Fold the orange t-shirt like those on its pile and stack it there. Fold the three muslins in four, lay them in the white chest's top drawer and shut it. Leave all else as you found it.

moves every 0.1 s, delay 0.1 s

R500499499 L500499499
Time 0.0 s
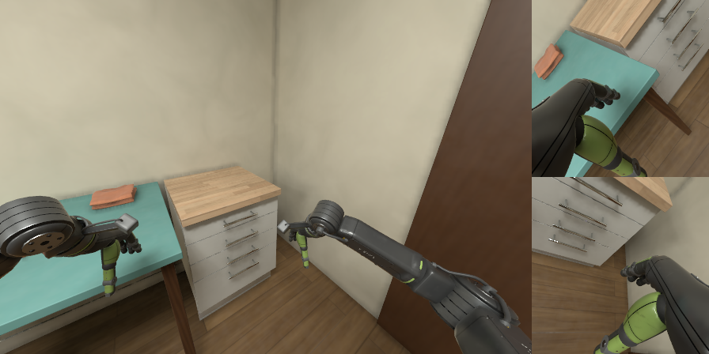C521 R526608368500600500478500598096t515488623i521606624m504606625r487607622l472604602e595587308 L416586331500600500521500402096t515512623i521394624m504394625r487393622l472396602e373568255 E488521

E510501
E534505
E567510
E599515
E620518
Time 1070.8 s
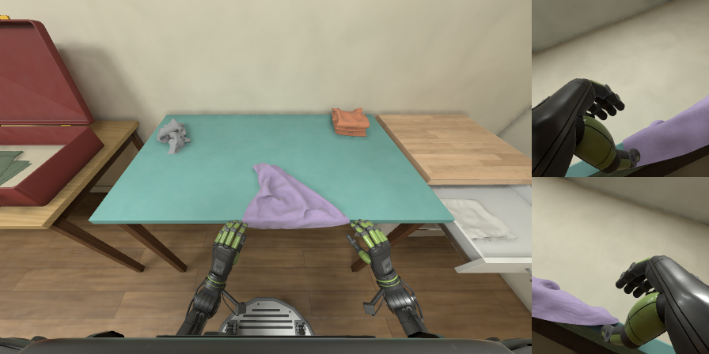C548 R570639318454511588495401510055t515512624i521582625m504582625r488583622l472584610e584622213 L480640318540509591496600492060t515491624i521416625m504415625r487415622l472412609e435627211 E500548

R497506509504500502500 L501512507507501497500e499507526
R496504509503500502500 L500509508505500498500e501505522
R496502510 L500505510503500499500
R496501510 L501501511
R496500511 L502499514
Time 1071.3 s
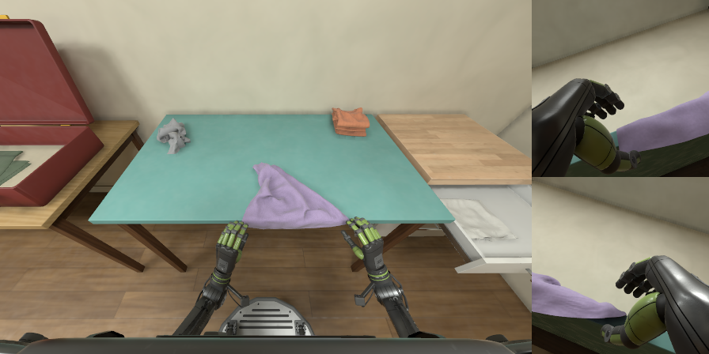C548 R568642323454504589499400504055t515512624i521582625m504582625r488583622l472584610e582625220 L481645322541497591501600503062t515492624i521415625m504414625r487414622l472412609e435631223 E500548

R496500512 L501500516
R496500511 L501500515
R496500509 L500500513
R497500506 L500499509
L500496505
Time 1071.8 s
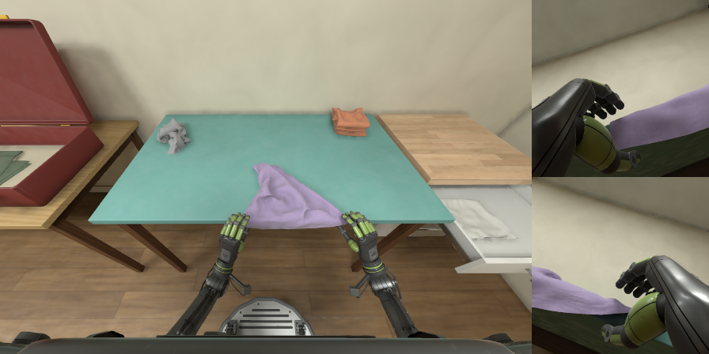C548 R567642328454504589499400504055t515512624i521582625m504582625r488583622l472584610e581627224 L482645329541497591501600503062t515492624i521415625m504414625r487414622l472412609e436632230 E500548

R499499500 L500491501
R499497499 L499487499
R500496497 L499489496
R501495496 L500493492
R500493497 L500496490
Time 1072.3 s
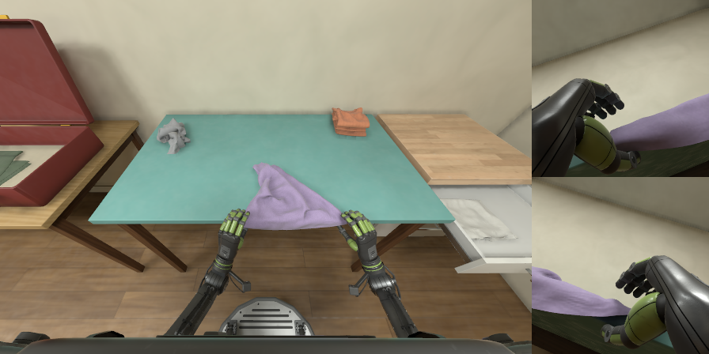C548 R566641328454504589499400504055t515512624i521582625m504582625r488583622l472584610e581627224 L482641330541497591501600503062t515492624i521415625m504414625r487414622l472412609e436631228 E500548

R500492498 L500496490
R500490499 L500495493
R500489500 L500493497e493499497
R500488501 L499492499e490499499
R500486500t500505500 L499490499e492498498
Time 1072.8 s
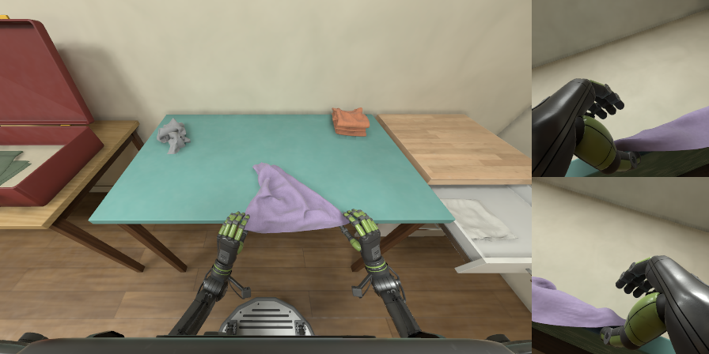C548 R567637327454504589499400504059t515507625i521582625m504582625r488583622l472584610e582625221 L482638326541497591501600503063t515492624i521415625m504414625r487414622l472412609e433630223 E500548

R500486500t500510500e499499496 L499491499e495498498
R501488499t499516500 L499493499
R500490499t499521500
Rt499525499
Rt499528499
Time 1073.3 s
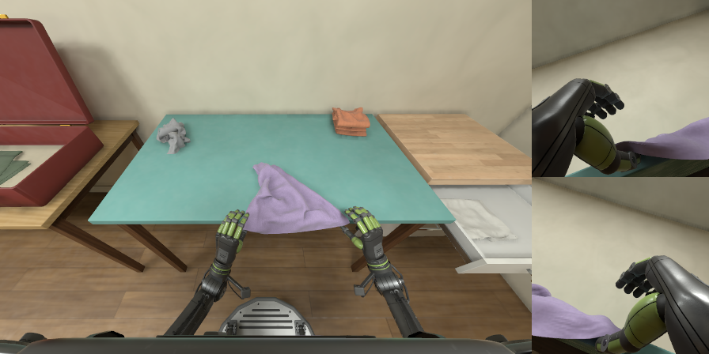C548 R567634327454505589499400505070t516496624i521582625m504582625r488583622l472584610e582625218 L482634325542497591501600503063t515492624i521415625m504414625r487414622l472412609e431630222 E500548

Rt499531498
Rt499533497
Rt499536496
Rt499538495 L499498498
Rt499539494 L499498497
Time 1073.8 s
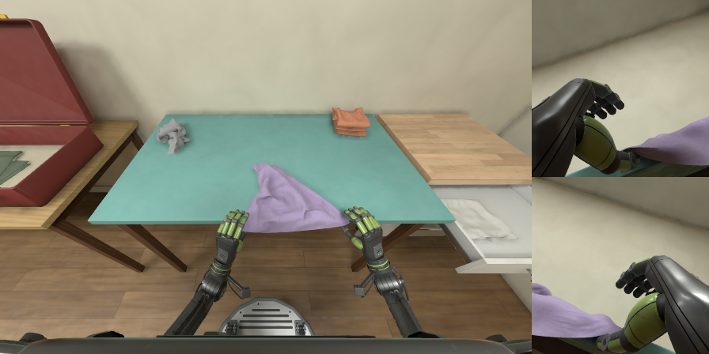C548 R566634327454506589499400506068t516498624i521582625m504582625r488583622l472584610e582625218 L482634325541497591501600503063t515492624i521415625m504414625r487414622l472412609e431630222 E500548

Rt499540494
Rt499540493
Rt499541493
Rt498542493
Rt498543493
hold
R501489499504500500500
R501492499505500500500
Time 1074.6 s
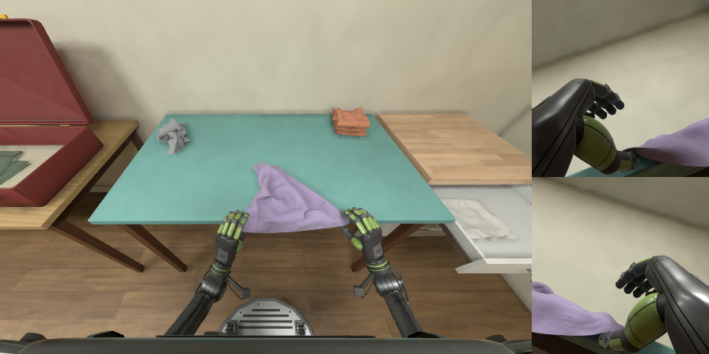C548 R566635327454506588499400506066t515501624i521582625m504582625r488583622l472584610e581625218 L482634324541497591501600503063t515492624i521415625m504414625r487414622l472412609e431630221 E500548

R500496499505500499500 L499499498500500499500
R500499499505500499500t498542492
R500500500 L499499498
R500498500504500500500
R500496498t498533492 L499498498
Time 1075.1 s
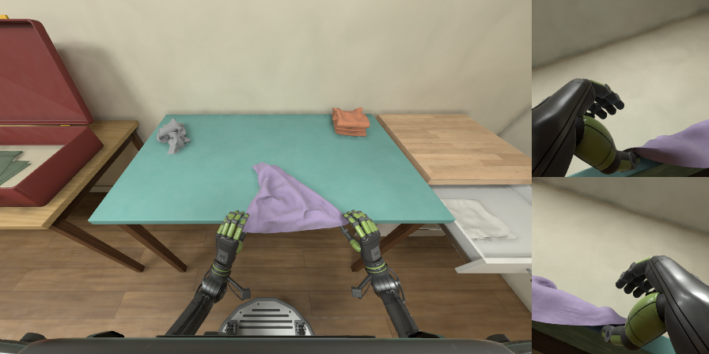C548 R566638326454503589498400503055t515512624i521582625m504582625r488583622l472584610e581626221 L482634324541497591502600503063t515492624i521415625m504414625r487414622l472412609e431630221 E500548

R501494496t498531493 L499497497
R501491495t498529493 L499497496
R500491497t500507499 L499497496
R499492500t502481505 L500497498
R500491501t503475506 L500498500e496500501
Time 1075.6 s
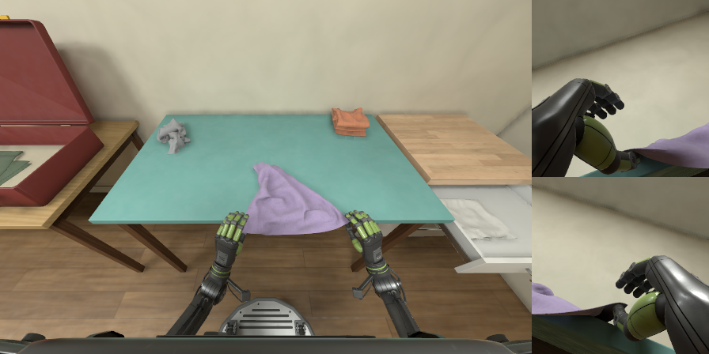C548 R567635325454501589498400500029t512538619i521582625m504582625r488583622l472584610e581626221 L482633323541497591502600503063t515492624i521415625m504414625r487414622l472412609e431629221 E500548

R500490501t502478504 L500498500e494500502
R499490501
R499490501 L499497499
R500490500 L499497499
R500492500 L499497500
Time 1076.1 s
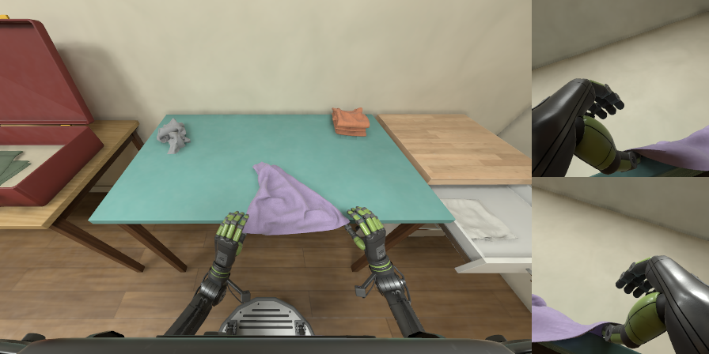C548 R567631325454501589498400500054t515513625i521582625m504582625r488583622l472584610e582625218 L482632322541497591502600503063t515492624i521415625m504414625r487414622l472412609e429629220 E500548

R500494501
R500496501 L500499500
hold
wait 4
L499500502
hold
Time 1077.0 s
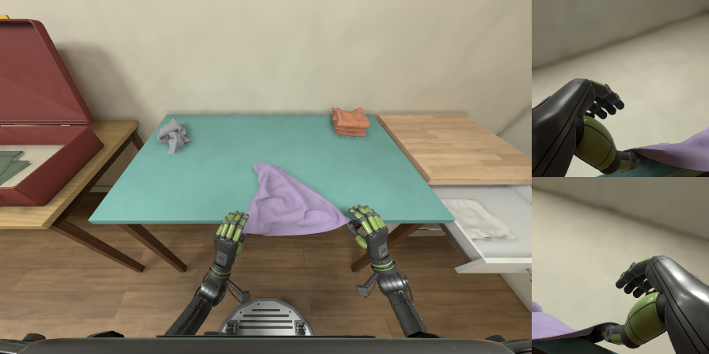C548 R567628325454501589498400500054t515512625i521582625m504582625r488583622l472584610e583624217 L483631322541497591502600503063t515492624i521415625m504414625r487414622l472412609e429629220 E500548

L500500502
hold
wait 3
R499500501
R498500502
R498500503
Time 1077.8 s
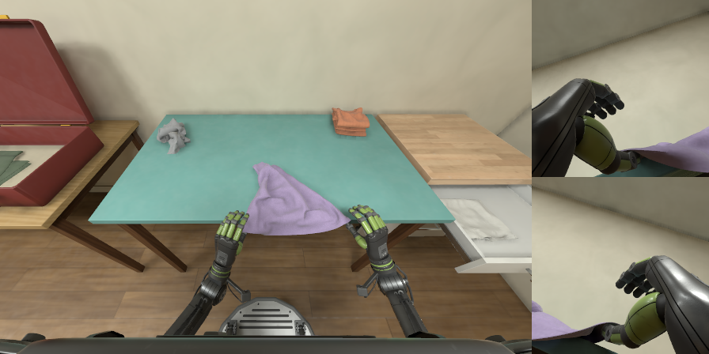C548 R567628325454501589498400500054t515512625i521582625m504582625r488583622l472584610e583624217 L483631323541497591502600503063t515492624i521415625m504414625r487414622l472412609e429629220 E500548

hold
R499500502499500499500
R498500502
R498500502
R499499503
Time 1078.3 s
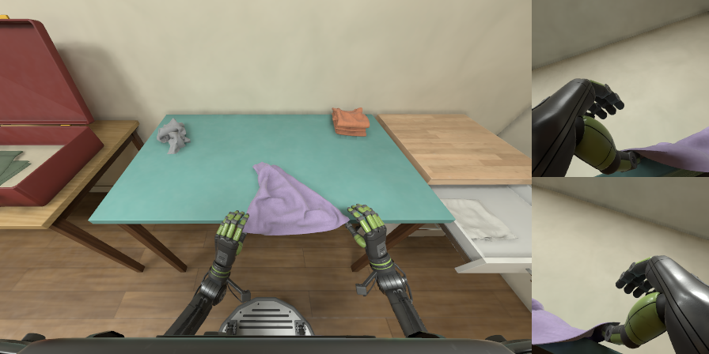C548 R567629326454502589497400501054t515512625i521582625m504582625r488583622l472584610e583624218 L483631323541497591502600503063t515492624i521415625m504414625r487414622l472412609e429629220 E500548

R499500503499500500500
R499500502
R498500502
R498500502
R499500502499500500500
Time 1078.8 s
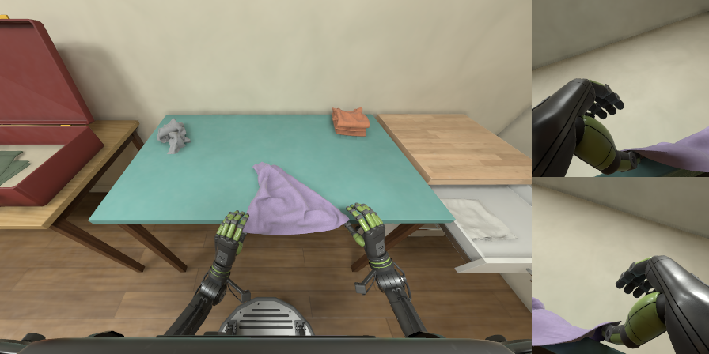C548 R566629327454502589498400501054t515512625i521582625m504582625r488583622l472584610e582625219 L483631323541497591502600503063t515492624i521415625m504414625r487414622l472412609e429629220 E500548

R499500503
hold
R498500502
R498500502499500501500
R499500502
